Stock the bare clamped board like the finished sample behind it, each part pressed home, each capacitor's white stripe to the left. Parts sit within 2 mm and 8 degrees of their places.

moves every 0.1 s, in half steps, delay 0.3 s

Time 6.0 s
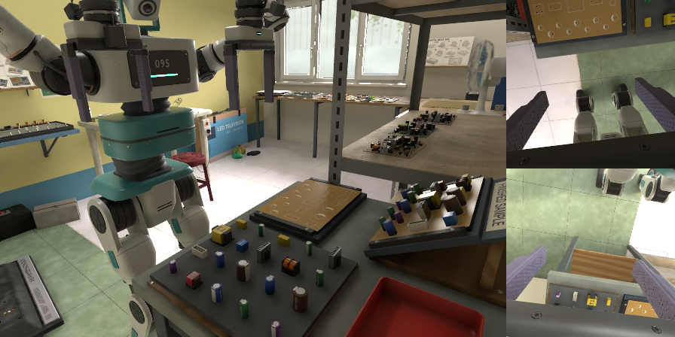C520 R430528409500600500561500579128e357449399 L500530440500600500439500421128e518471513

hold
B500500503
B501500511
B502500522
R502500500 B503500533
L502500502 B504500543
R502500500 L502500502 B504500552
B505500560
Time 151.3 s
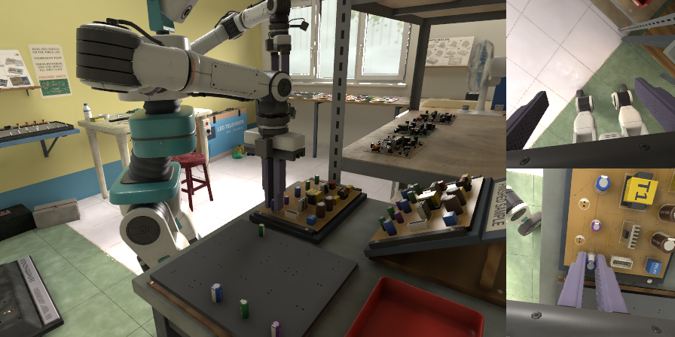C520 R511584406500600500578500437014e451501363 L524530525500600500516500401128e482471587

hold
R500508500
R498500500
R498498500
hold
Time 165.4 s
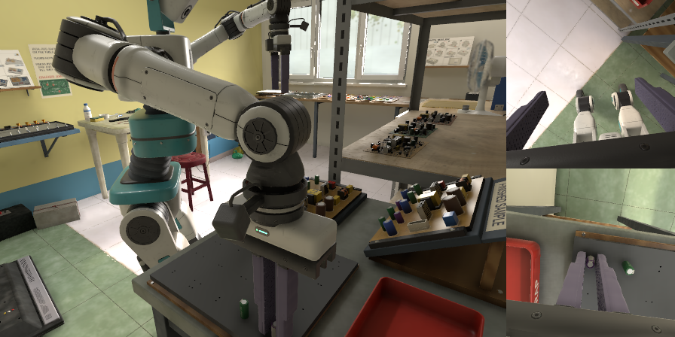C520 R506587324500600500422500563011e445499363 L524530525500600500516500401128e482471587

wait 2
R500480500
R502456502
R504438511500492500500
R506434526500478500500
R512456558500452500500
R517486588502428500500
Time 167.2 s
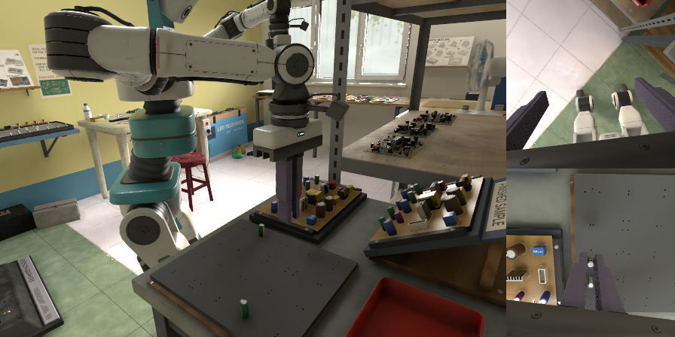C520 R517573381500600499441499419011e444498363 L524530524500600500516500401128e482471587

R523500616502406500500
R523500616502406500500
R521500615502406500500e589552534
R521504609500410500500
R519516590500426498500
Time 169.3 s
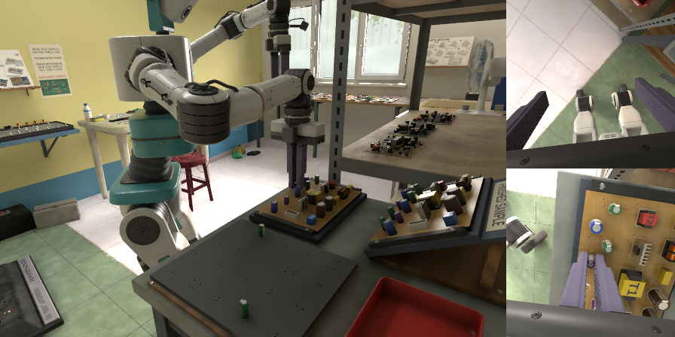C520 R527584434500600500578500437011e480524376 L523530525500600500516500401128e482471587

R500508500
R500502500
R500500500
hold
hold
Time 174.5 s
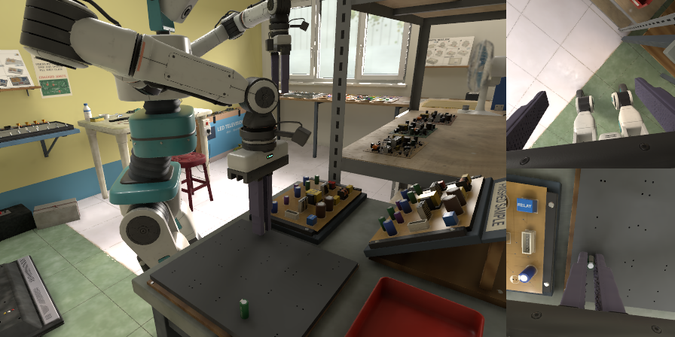C520 R503584384500600500437500422011e435491364 L524530524500600500516500401128e482471587

R525486561500430502500
R530500568500422502500
R529502570502420500500
R527500572502420500500
R527500572500418500500
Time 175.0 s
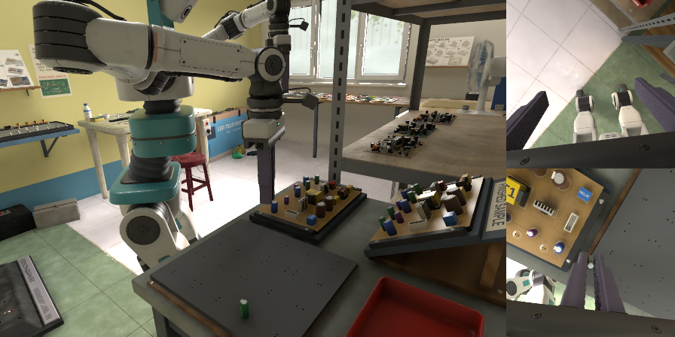C520 R507573395500600499476499403011e439494363 L524530525500600500516500401128e482471587

R529502572500418498500
R529504572502422498500
R525516561502432500500
R520530548500446500500e549536519
R510542529500468500500e526522512
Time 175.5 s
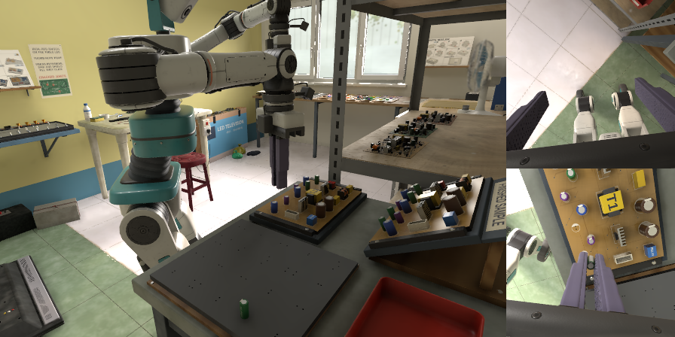C520 R516573417500600500557500418011e461511365 L524530525500600500516500401128e482471587

R504542511500486500500e507510504
R500528502
hold
hold
hold
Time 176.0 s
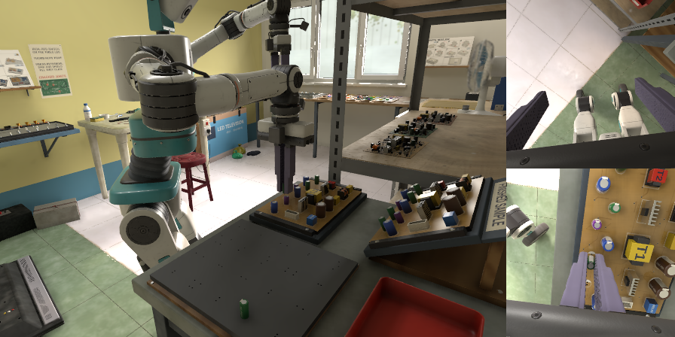C520 R518582424500600500578500437011e469517368 L524530524500600500516500401128e482471587

R500504500
R502506500
R502510500
R500512500
R498516500
R498524500
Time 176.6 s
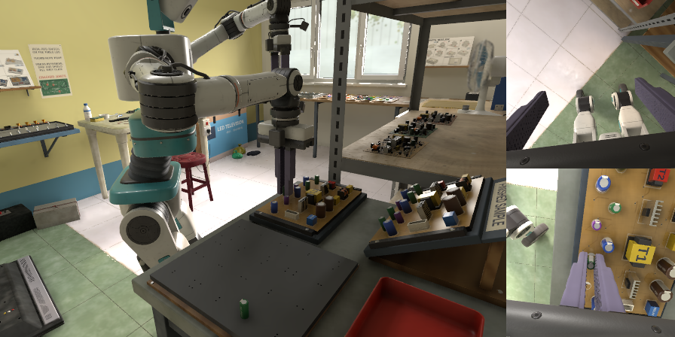C520 R519583424500600500578500437011e468517368 L524530525500600500516500401128e482471587

R498526500
hold
R500508500
R500500500
hold
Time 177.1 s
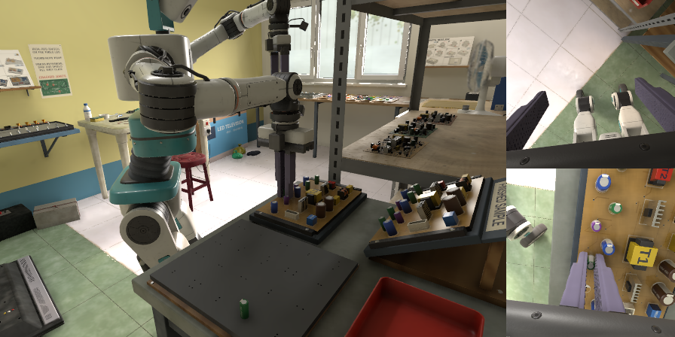C520 R519585424500600500578500437011e468517368 L523530525500600500516500401128e482471587

hold
R500498500
hold
hold
hold
R500498500500500500510
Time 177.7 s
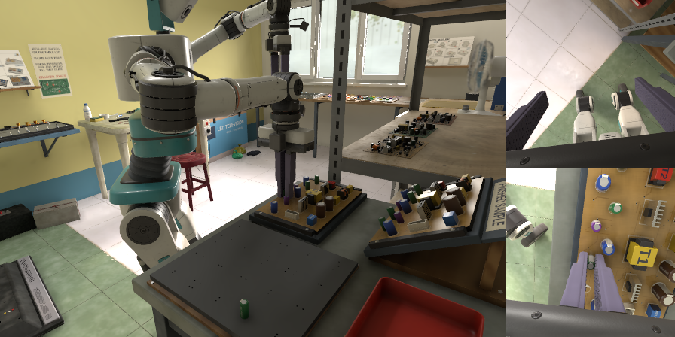C520 R519585424500600500578500437011e468517368 L524530524500600500516500401128e482471587

R500498500500500500508
hold
hold
hold
hold
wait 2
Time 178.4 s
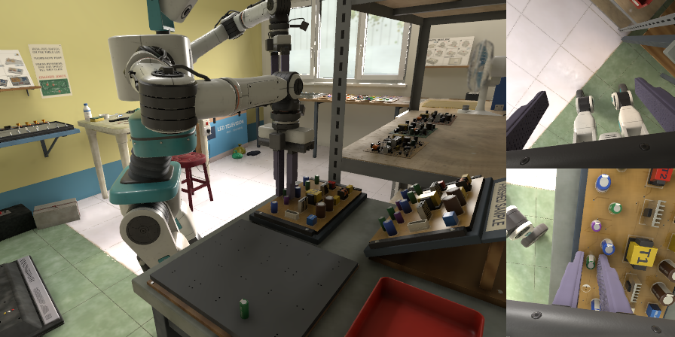C520 R519585424500600500578500437019e468517368 L524530525500600500516500401128e482471587

hold
R500480500
R500458500500500500504
R497448495500502500500
R496450483500506500500
R488470452500516500500
R479490420500526500500
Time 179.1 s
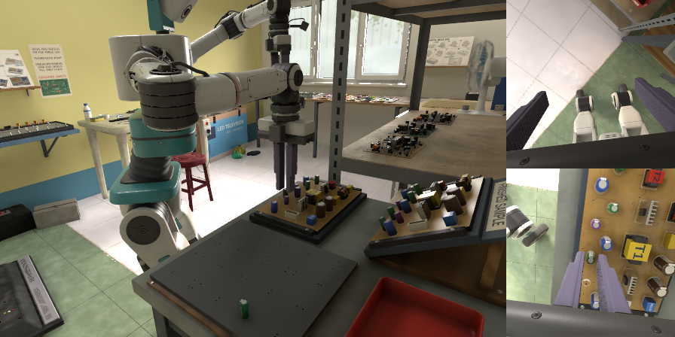C520 R519577424500600500577500437019e468516368 L524530525500600500516500401128e482471587

R472500397500534500500
R470500385500538500500
R469500382500538500500e409442494
R471500383500538500500e423450503
R471500381500538500500e435454508
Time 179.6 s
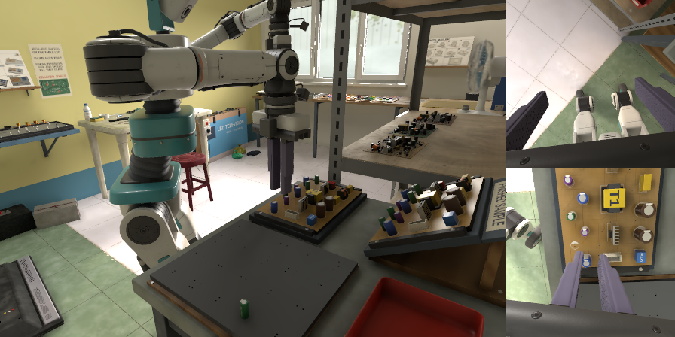C520 R513574401500600500558500419023e448500363 L524530524500600500516500401128e482471587

R469500380498538502500e447464509
R469500382498538500500e461478508
R469500382498538500500
R469500380498538500500
R469500382500538502500
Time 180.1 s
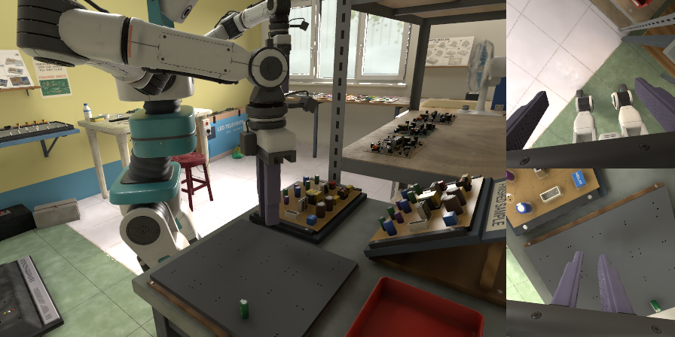C520 R506573372500600500529500404023e433491364 L524530524500600500516500401128e482471587

R471504389500538502500
R473512400498534500500
R481524430498522500500
R490530461498512502500
R497520485
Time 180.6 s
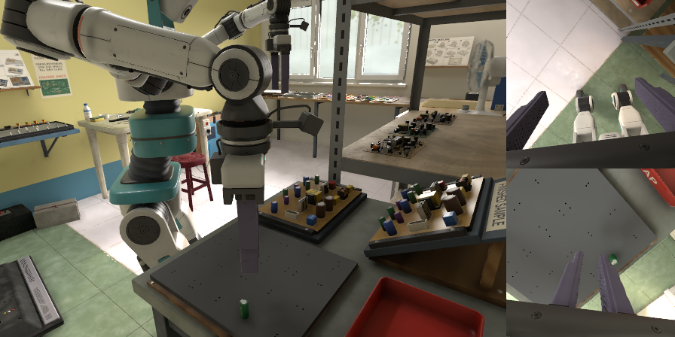C520 R497574340500600501493501400023e429488365 L524530525500600500516500401128e482471587

hold
hold
hold
hold
R502522500
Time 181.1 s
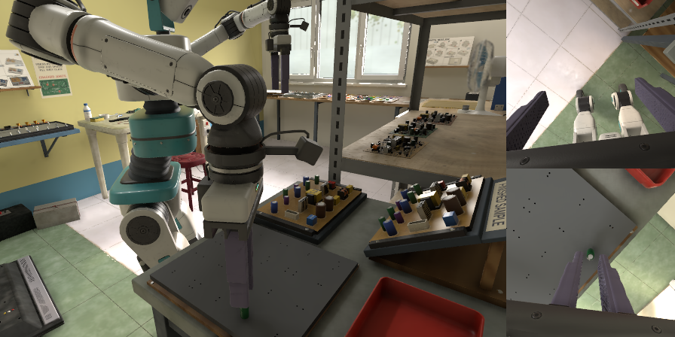C520 R495579332500600500484500401023e431490364 L524530525500600500516500401128e482471587

R504542501
R502540500
R500526498
R500514500
hold
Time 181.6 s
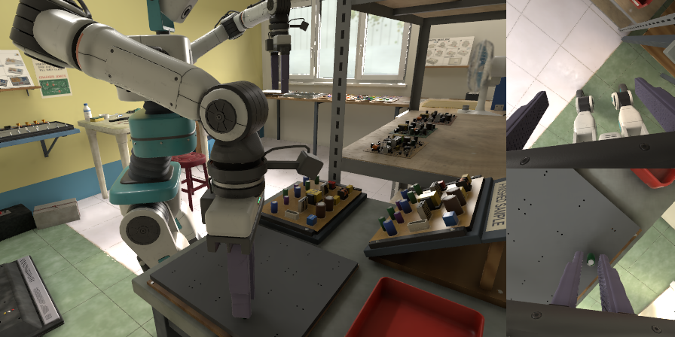C520 R496584332500600500485500401023e433491364 L524530524500600500516500401128e482471587

hold
R500498500500500498477
hold
R500500500500500500500
hold
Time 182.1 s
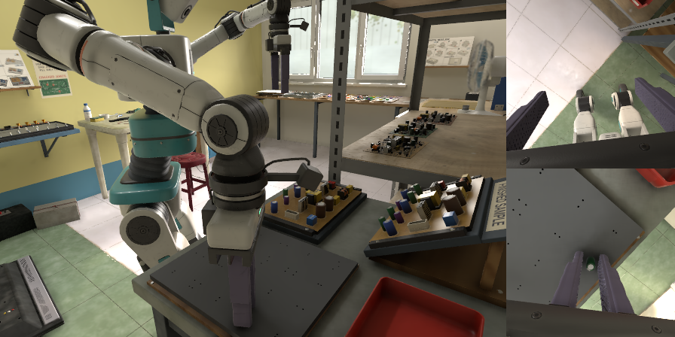C520 R496587332500600500485500401023e434492364 L524530525500600500516500401128e482471587

hold
hold
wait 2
R500480500e492502500
R500456502500502500500
R501438513500508500500
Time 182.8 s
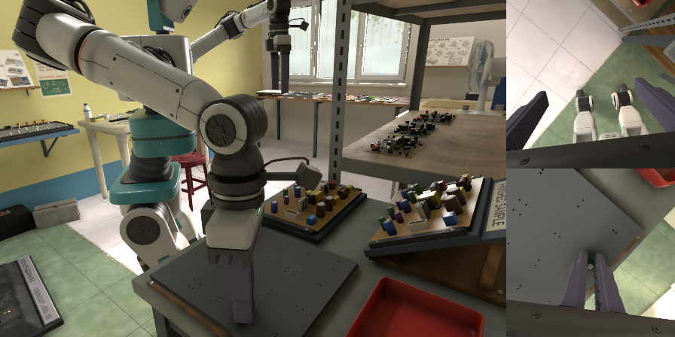C520 R496587332500600500484500401011e433492364 L524530525500600500516500401128e482471587

R506434530500516500500
R512458566500536500500
R519486600500556500500
R524500622502566500500e497488503
R524502630502572500500e506498499
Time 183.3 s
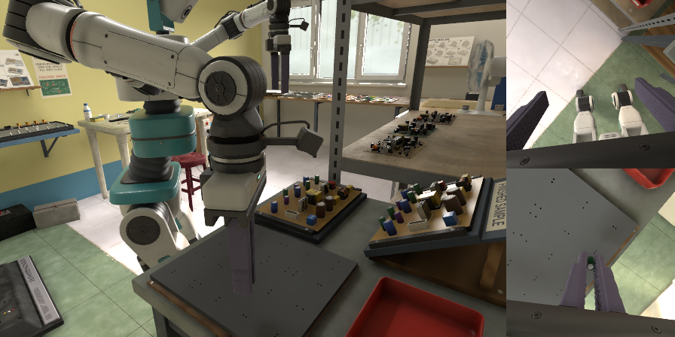C520 R496575335501600500478500402011e429489365 L524530524500600500516500401128e482471587

R526500633502574500500
R524500632502574500500
R524502632502574498500
R526502633502574498500
R526500631502574500500
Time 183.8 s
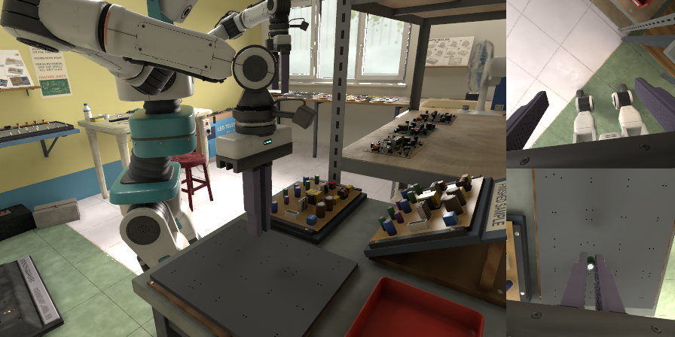C520 R502573368500600499426499433011e430485366 L524530524500600500516500401128e482471587

R523502626502572500500
R518518602502560500500
R514532573502544500500
R508542539500524500500
R503544513
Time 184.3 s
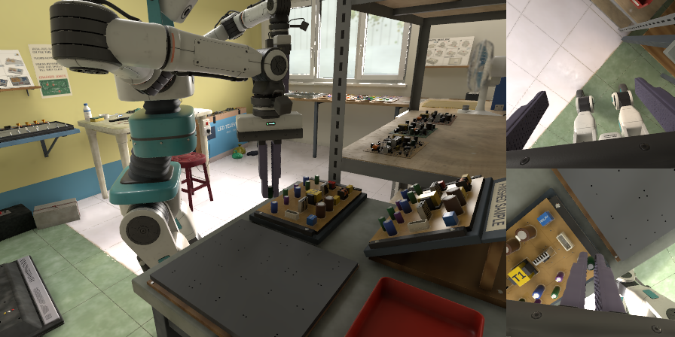C520 R509574407500600499400500500011e451500363 L524530525500600500516500401128e482471587

R500528502
hold
hold
hold
R500502500500502500500
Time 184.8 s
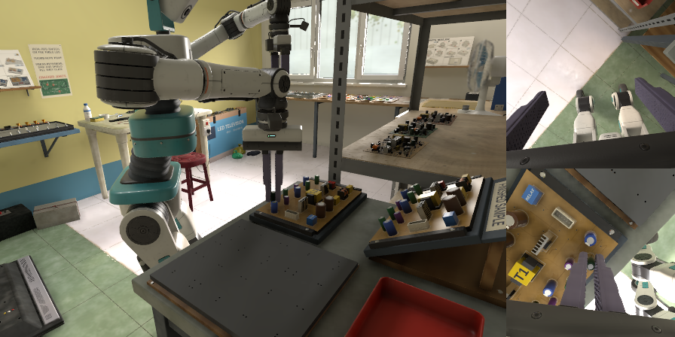C520 R511583414500600500401500515011e456507364 L524530524500600500516500401128e482471587

R502506500
R502510500
R500510500
R500516500
R500520500
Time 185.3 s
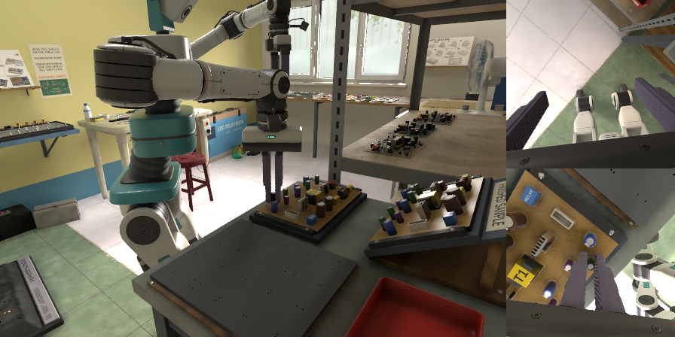C520 R511583414500600499401500516011e456507364 L524530525500600500516500401128e482471587

R500518500
hold
R500508500
R498502500
R498500500
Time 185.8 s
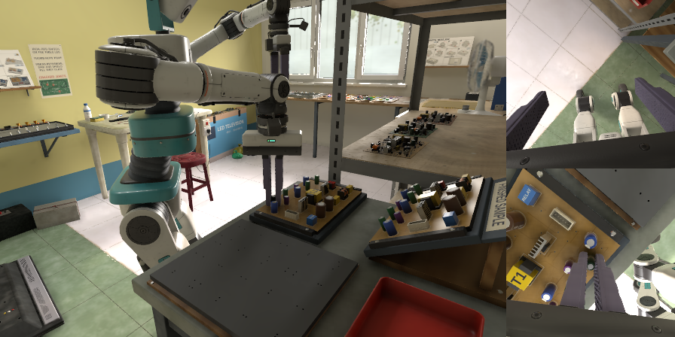C520 R511585414500600499401501516011e456507364 L523530525500600500516500401128e482471587

hold
hold
hold
R500500500500500500510
R500500500500500500508
hold
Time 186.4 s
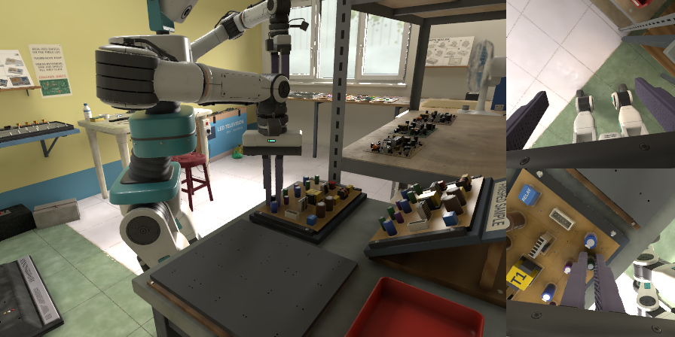C520 R511585414500600500401500516011e456507364 L524530525500600500516500401128e482471587

hold
hold
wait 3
R500480500
R500458500
R500436500
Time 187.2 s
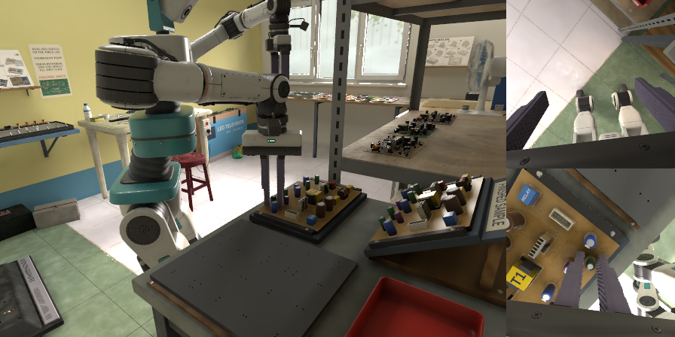C520 R511585414500600500401500516019e456507364 L524530525500600500516500401128e482471587

R498422502500500500527
R492412507
R485412513500500500540
R475426521502500502540
R470442524502500502540
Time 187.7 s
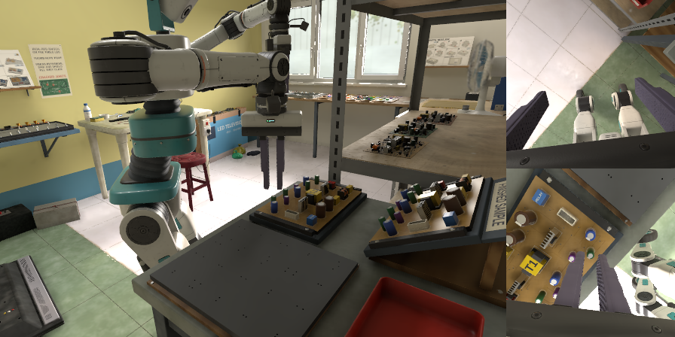C520 R510569414501600500401501516019e455505364 L524530525500600500516500401128e482471587

R472462523500500502540
R480480516500500502540
R490494510500500500527
R497498503500500500500
R500500500
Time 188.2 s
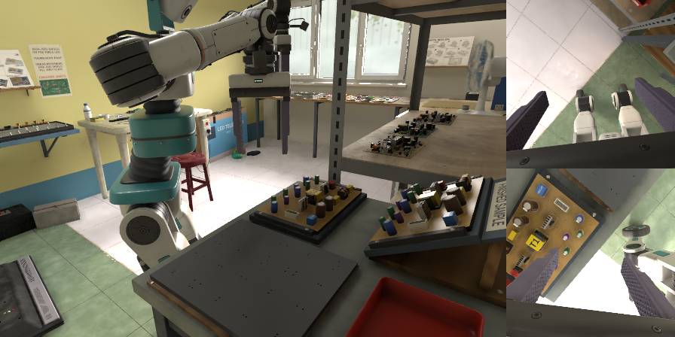C520 R504553420500600500401500516111e458507364 L524530525500600500516500401128e482471587

hold
hold
hold
hold
hold
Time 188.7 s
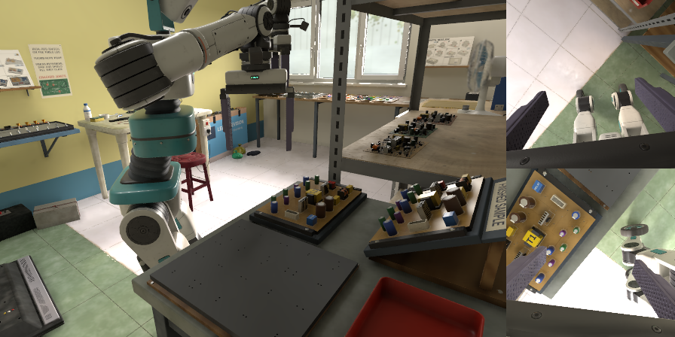C520 R503552420500600500401500516128e458507364 L524530524500600500516500401128e482471587

hold
hold
hold
hold
hold
